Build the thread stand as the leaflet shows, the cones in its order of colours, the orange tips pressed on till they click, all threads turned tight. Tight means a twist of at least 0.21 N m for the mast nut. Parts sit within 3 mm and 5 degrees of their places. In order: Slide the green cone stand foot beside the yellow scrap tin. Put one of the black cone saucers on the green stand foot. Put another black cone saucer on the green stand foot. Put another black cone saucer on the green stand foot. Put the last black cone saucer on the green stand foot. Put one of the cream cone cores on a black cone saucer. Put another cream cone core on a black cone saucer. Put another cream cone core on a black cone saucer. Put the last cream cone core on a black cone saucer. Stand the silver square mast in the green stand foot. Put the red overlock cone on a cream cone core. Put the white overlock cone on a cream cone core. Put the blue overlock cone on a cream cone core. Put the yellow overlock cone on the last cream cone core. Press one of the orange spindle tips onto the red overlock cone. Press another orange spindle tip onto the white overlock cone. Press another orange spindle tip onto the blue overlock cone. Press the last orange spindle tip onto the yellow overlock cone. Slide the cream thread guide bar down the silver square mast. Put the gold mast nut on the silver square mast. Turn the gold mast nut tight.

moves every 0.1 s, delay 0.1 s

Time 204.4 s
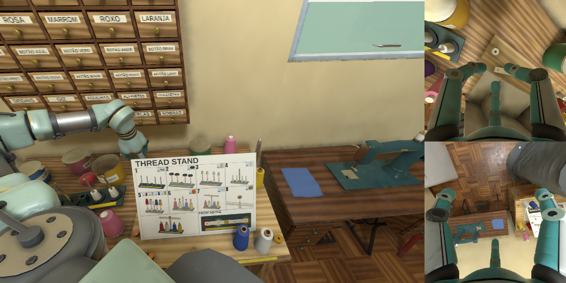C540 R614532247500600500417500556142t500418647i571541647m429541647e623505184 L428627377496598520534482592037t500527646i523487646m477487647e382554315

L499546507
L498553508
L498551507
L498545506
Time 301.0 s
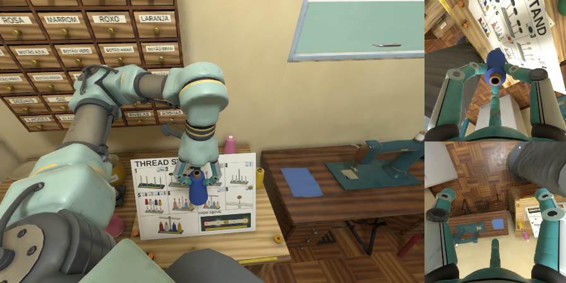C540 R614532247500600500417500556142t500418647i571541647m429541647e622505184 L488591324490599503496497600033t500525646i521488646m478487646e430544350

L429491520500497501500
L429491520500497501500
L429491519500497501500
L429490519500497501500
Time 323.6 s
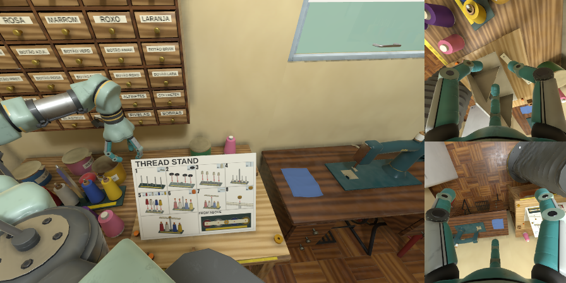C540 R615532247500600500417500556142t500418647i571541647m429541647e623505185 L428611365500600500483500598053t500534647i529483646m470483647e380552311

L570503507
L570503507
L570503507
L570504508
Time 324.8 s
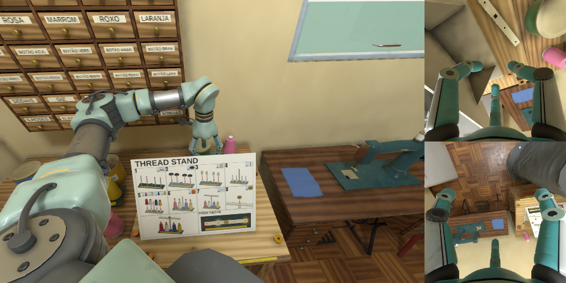C540 R614532247500600500417500556142t500418647i571541647m429541647e622505184 L496616374500600500483500598053t500534647i529483646m470483647e428560350

L569503507
L569504507
L568508507
L564513507
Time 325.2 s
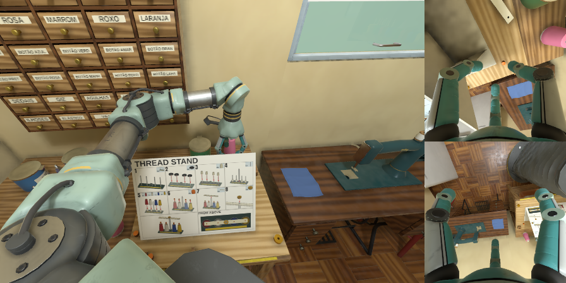C540 R614532247500600500417500556142t500418647i571541647m429541647e622505184 L519618377499600499482501598053t500534647i529483646m470483647e450562355

L552524506
L537532504
L521534502
L509529501
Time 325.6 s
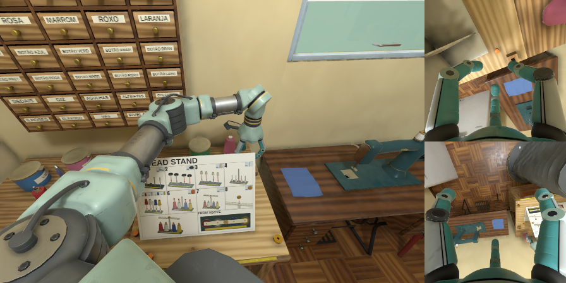C540 R614532247500600500417500556142t500418647i571541647m429541647e622505184 L536626379499600499482501598053t500534647i529483646m470483647e469565354

L502519500
hold
hold
hold
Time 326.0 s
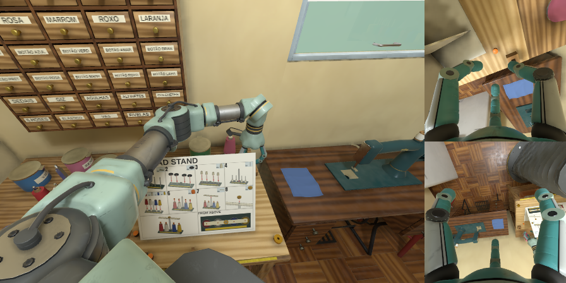C540 R614532246500600500417500556142t500418647i571541647m429541647e622505184 L537632380499600500482500598053t500534647i529483646m470483647e472570353

hold
hold
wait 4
L497499499
hold
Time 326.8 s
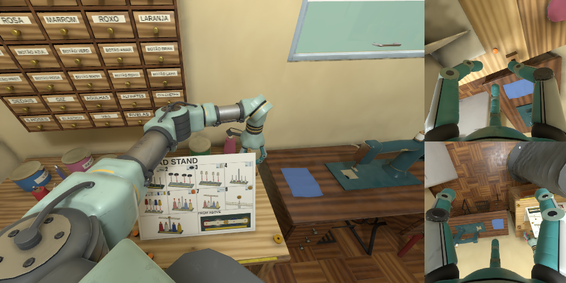C540 R614532246500600500417500556142t500418647i571541647m429541647e622505184 L537633380499600500482500598053t500534647i529483646m470483647e472570353

hold
hold
hold
Le502494500
Le505485502
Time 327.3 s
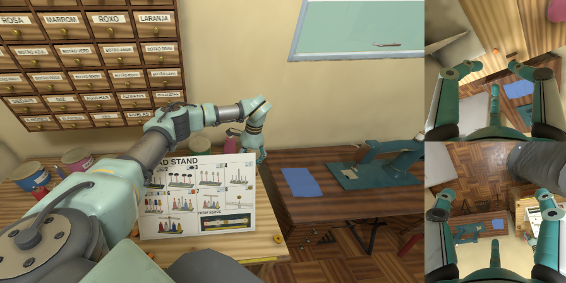C540 R614532246500600500417500556142t500418647i571541647m429541647e622505184 L537633380500600500482500598053t500534647i529483646m470483647e472570353

Le504478502
Le506475502
Le505475501
Le507472500
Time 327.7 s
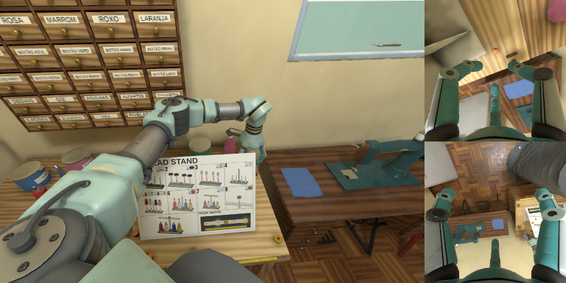C540 R614532246500600500417500556142t500418647i571541647m429541647e622505184 L537633380499600500482500598053t500534647i529483646m470483647e472564354

Le509472500
Re500499503 Le511472498
Le512474497
Le514474496
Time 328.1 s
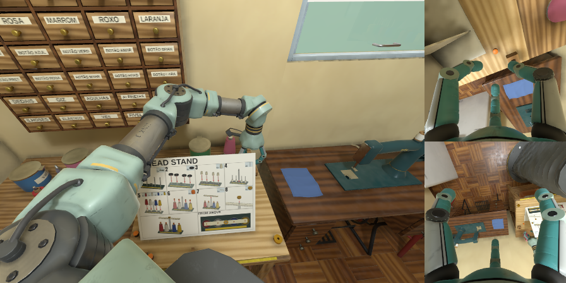C540 R614533247500600500417500556142t500418647i571541647m429541647e622505184 L537633380500600500482500598053t500534647i529483646m470483647e474555354

Le514475495
Le517476494
Le518477493
L498498500
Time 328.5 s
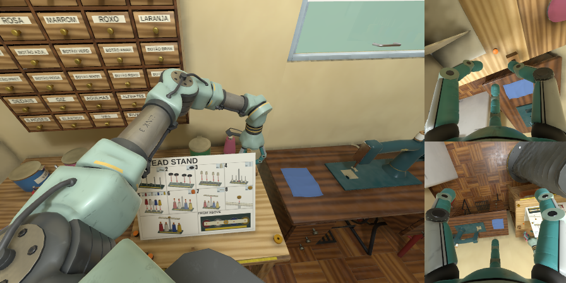C540 R614532246500600500417500556142t500418647i571541647m429541647e622505184 L537633380500600500482500598053t500534647i529483646m470483647e478546353

hold
hold
hold
hold
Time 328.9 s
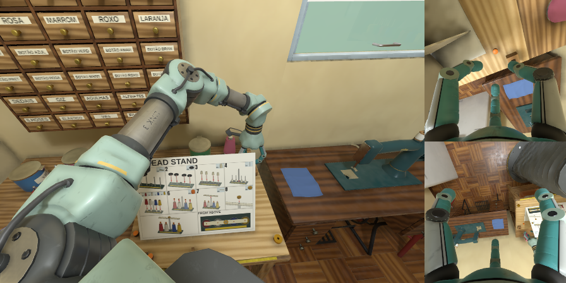C540 R614532247500600500417500556142t500418647i571541647m429541647e622505184 L537633380500600500482500598053t500534647i529483646m470483647e480542351

L498496499t500496500i497501500m503501500
Lt500489500i490505500m510505500
L498510499t500496499i495502499m505503499e501516502
L498529499t500497500i499501500m502501500e501532503
L497546499t500498500i499501500m502501500e503545503
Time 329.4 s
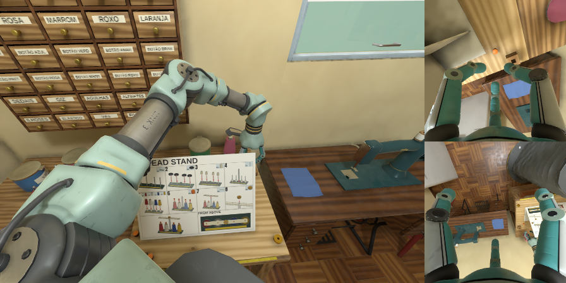C540 R614532246500600500417500556142t500418647i571541647m429541647e622505184 L537634380500600500482500598039t500527646i523486646m476486646e480542352

L497553500t500492498i492505498m508504498e507546500
L497552500501501499500t500497500i498501500m502501500
L498546499
L499536499t500495499i495503498m506504498
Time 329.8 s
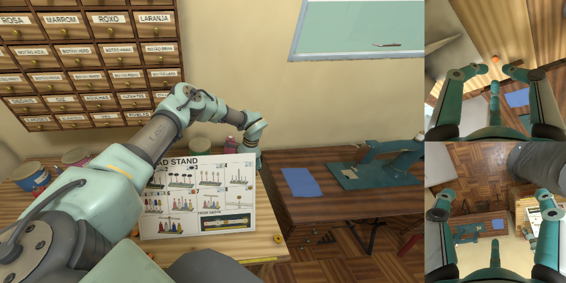C540 R614532247500600500417500556142t500418647i571541647m429541647e622505184 L537650380500600500482500598030t500523646i520488645m480488646e481555352

L499527499t500500501i499501501m501501501
L499516499t500496498i495503498m505503498
L498507499t500502501i502499502m498499502
Lm498499501
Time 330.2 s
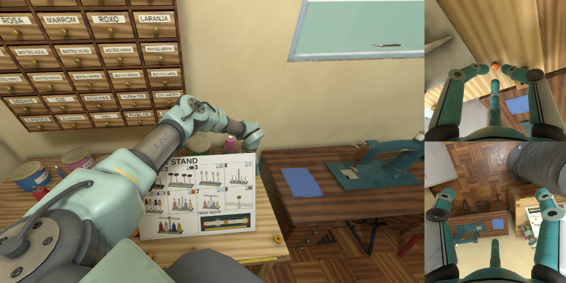C540 R614532246500600500417500556142t500418647i571541647m429541647e622505184 L537659380500600500483500598025t500521646i518490645m482490645e483563351

hold
hold
Lt500501500
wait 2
L499504499500499500500
L500509498
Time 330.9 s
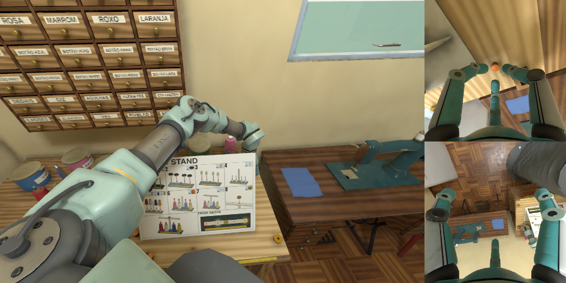C540 R614532246500600500417500556142t500418647i571541647m429541647e622505184 L537660380500600501483500598030t500523646i520489647m480489647e483563351

L500514498
L500516499
L500514499500500500500
L499512499
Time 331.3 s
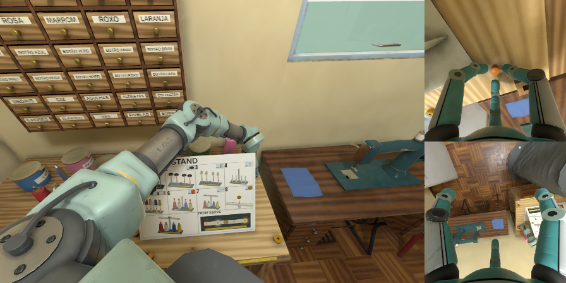C540 R614532246500600500417500556142t500418647i571541647m429541647e622505184 L537665380500600500482500598030t500523646i520489647m480489647e484567351

hold
L498503499
hold
hold
